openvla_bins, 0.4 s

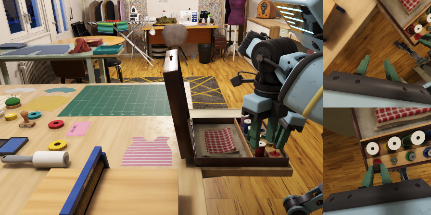R 372 113 858, -15 90 41, 5 -40 91, 20. L 245 79 656, 3 91 40, 88 -22 43, 42. Base. Camera 523, -3 -92 -40

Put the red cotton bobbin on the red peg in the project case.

128 131 129 128 128 128 40 128 128 128 128 128 128 98 128 128 128
